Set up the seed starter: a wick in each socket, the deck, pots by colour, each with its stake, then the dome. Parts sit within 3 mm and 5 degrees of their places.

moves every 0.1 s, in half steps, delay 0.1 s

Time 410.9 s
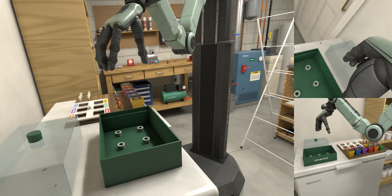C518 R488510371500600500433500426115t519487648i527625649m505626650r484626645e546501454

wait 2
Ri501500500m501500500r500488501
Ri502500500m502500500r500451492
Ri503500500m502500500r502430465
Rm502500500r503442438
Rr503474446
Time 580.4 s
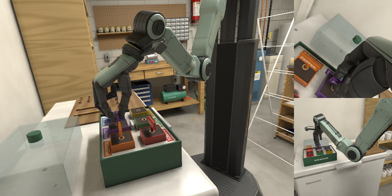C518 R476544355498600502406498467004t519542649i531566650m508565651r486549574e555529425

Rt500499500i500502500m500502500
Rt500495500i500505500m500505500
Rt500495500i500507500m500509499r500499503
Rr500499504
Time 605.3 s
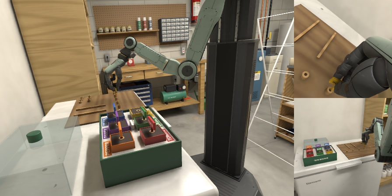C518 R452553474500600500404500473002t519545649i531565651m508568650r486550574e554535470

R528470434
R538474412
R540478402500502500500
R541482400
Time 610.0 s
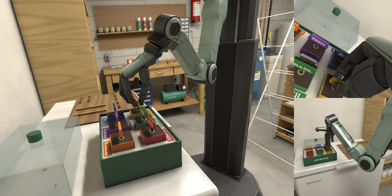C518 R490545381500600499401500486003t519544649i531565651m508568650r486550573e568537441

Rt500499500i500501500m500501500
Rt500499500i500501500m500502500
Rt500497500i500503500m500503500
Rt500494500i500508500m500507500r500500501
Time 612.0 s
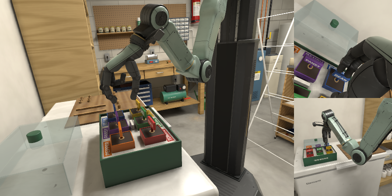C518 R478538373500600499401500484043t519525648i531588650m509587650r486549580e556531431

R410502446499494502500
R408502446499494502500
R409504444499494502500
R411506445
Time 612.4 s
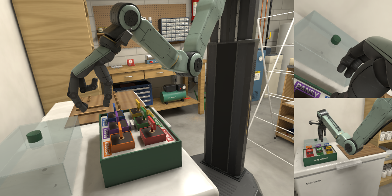C518 R458538361501600500402501479044t519525649i531588650m509587650r486549580e542521422

R416506449497496503500
R423506452497494503500
R429506457
R437506461499496502500
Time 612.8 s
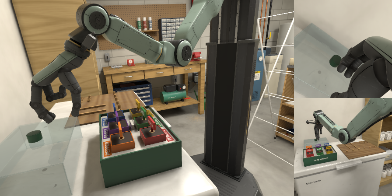C518 R439539349501600500403501475044t519525649i531588650m509587650r486549580e530508414

R443508466499496502500
R459510475
R476512485498498504500
R490508493
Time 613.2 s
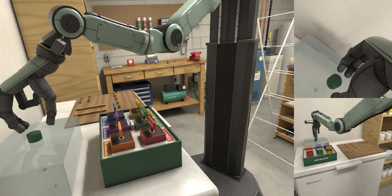C518 R427541342501600501404501473044t519525649i531588650m509587650r486549580e521495408

hold
hold
hold
hold
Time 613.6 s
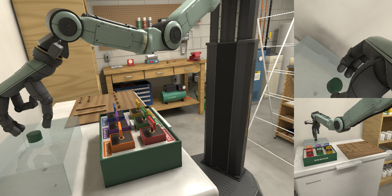C518 R426542341500600500404500472044t519525649i531588650m509587650r486549580e520494408

R501522498t500503500i500499500m500498500
R501540498t500506500i500496500m500495500
R501532498
R500510500t500504500i500496500m500495500
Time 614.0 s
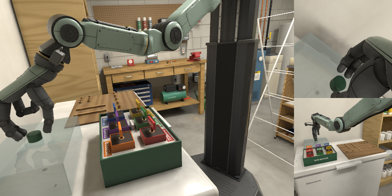C518 R426547341500600500404500472039t519527649i531587650m509585650r486549580e520494408

Rt500504500i500496500m500495500
Ri500496500m500495500
Rt500504500i500496500m500499500
Rt500504500i500496500m500501500
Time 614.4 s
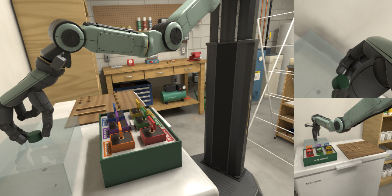C518 R426548341500600500404500472028t520532649i531581650m509579650r486549580e520495408

Rt500499500i500496500
Ri500499500
Rt500504499i499499500m500497499
Rt501510498i499497499m499495498r500500496
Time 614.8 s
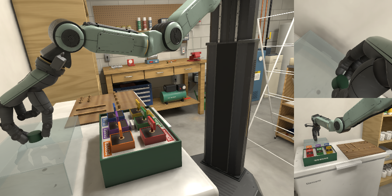C518 R426548341500600500404500472028t519532649i531578650m509580650r486549580e520495408

R500494500t500506499i499499499m500497499
R500486500t500506499i500497499m500497499
R500468500t500506498r500500497
R504448502t500507498m500496499r500500497
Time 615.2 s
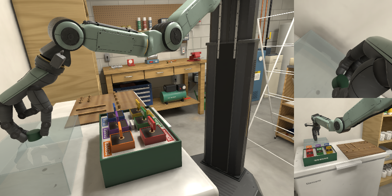C518 R426546341500600500404500472025t520534649i531578650m508579650r486549576e521495408

R514424504t501508498i499496499r500500497
R525410507t501509498m499495498r500501497
R543412511t501510498i499495499r500501497
R559422516m500495498r500501497
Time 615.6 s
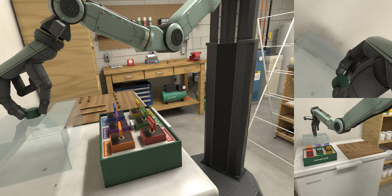C518 R430530342499600500404499472024t519535648i531578650m508579649r486549571e521496408

R572438519r500501497
R582450524r500501498
R591466526
R599476529r500501499
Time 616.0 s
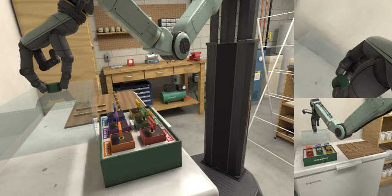C518 R446517347499600499404499472024t519535648i531578650m508578649r486551568e528503409

R601486530
R603494529
R603502529
R601512528
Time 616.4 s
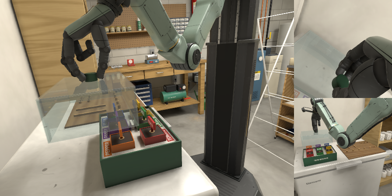C518 R468514353499600499404498472024t519535648i531578650m508578649r486551567e539514412

R588528524
R568542520
R543548513
R522546505
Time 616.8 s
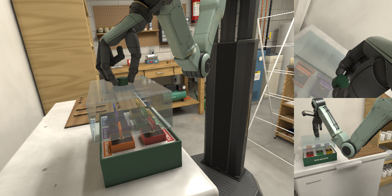C518 R485521358499600499404499472024t519535648i531578650m508578649r486551567e551524418

R507532503
R502512501501500498500
hold
R500498500
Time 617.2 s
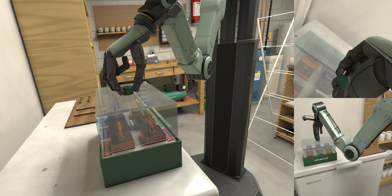C518 R487527359500600500404500472024t519535648i531578650m508578649r486551567e555527421

hold
R502500501500500504500
R506502501500500509500
R507506499501500507500
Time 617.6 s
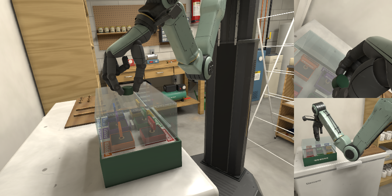C518 R487527359498600500404498472024t519535648i531578650m508578649r486551567e555527421

R505510498
R503510499
R505504498
R503504499498500499500
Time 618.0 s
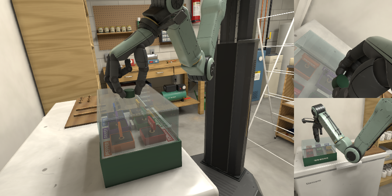C518 R488529358496600501404496472024t519535648i531578650m508578649r486551567e558529423

R499506502499500497500
R494508504498500495500
R490508502496500494500
R492506503
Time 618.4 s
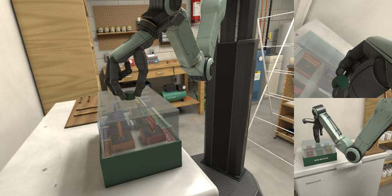C518 R488531359498600499404498472024t519535648i531578650m508578649r486551567e557529423

hold
hold
hold
hold
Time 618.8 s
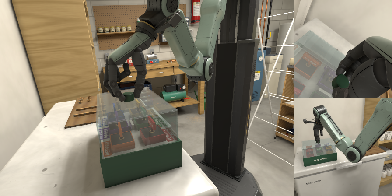C518 R487531359499600499404499472024t519535648i531578650m508578649r486551567e557529424

R500500500t500507498i500497499m500497499
R500502500t500502500i500499500m500499500
Rt500499500i500501500m500501500
hold
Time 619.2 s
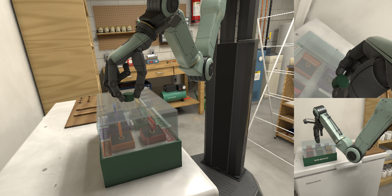C518 R487531359499600499404499472025t519534649i531578650m508579650r486551567e557529424

R500502500501500498500t500499500i500501500m500501500
Rt500499500i500501500m500501500
Rt500496500i500504500m500504500
Rt500491500i500507500m500507500r500498504
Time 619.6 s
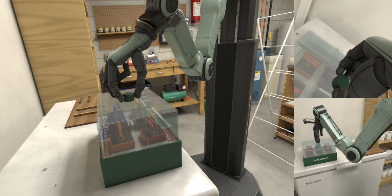C518 R487532359500600499404500472028t519533649i531580650m508581650r486551567e557529424

Rt500489500i500507500r500499506
Rt500491500r500499508
Rt500494500r500499507
Rr500499506
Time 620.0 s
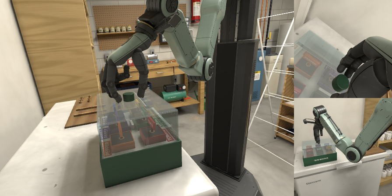C518 R487532359500600499404500472046t519522649i531587650m508587650r486550575e557529424

Rt501499500
hold
Rt501501500
Rt500502500
R500494500i499499500
R500474500t500506500i499497500m500498500r500500499
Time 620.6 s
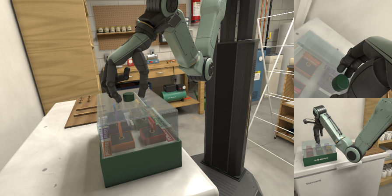C518 R487532359500600499404500472047t520521649i531588650m508587650r486549579e557529424

R500458511499500502500t500510499i499496499m500496499r500500496
R495458540499500506500t500501500i500501500m500501500r500499501
R492466571498500510500
R490480594498500510500
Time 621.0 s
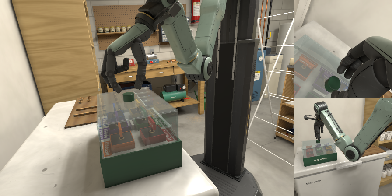C518 R486525362498600499404497472037t520528648i530585649m508585649r486549577e555528423

R488492604499500508500
R487496606499500508500
R487496606500500509500
R489498603500500509500
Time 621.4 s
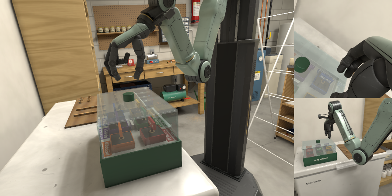C518 R484521384490599496404490472043t520525649i530587650m509588650r486548580e558533436

R490498594499500508500
R492498571499502506500
R495498546500502504500
R498500519
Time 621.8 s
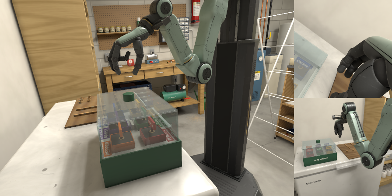C518 R481521404484599495405483473044t520524649i530587650m508588650r486548580e563537447

hold
R498500499
hold
hold
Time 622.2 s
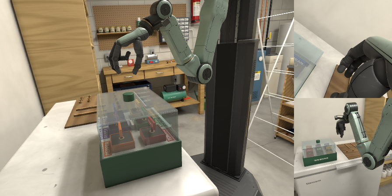C518 R481521407483598495405483473044t520524649i530587650m508588650r486548580e563537448

hold
hold
hold
hold
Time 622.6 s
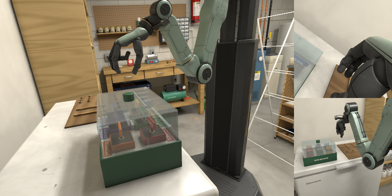C518 R481521407483598495405483473044t520524649i530587650m508588650r486548580e563537448

hold
hold
hold
hold
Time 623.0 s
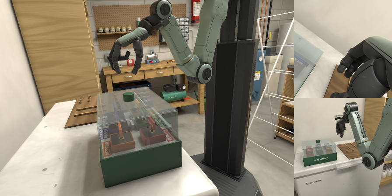C518 R481521407483598495405483473044t520524649i530587650m508588650r486548580e563537448

done
